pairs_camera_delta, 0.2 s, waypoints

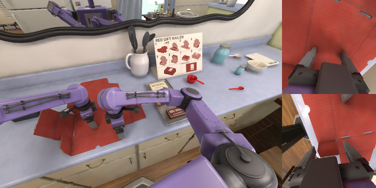R -104 162 536, 0 69 72, -30 -69 66, 94. L -270 142 607, 0 69 72, 47 64 -61, 83. Base. Camera 551, 0 -69 -72

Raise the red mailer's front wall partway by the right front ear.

R: position x=-7 y=-20 z=+4 rotation rx=+0.5 ry=-0.7 rz=+0.0 | L: position x=+0 y=+12 z=+12 rotation rx=-0.4 ry=+0.0 rz=-0.1 grip=+1
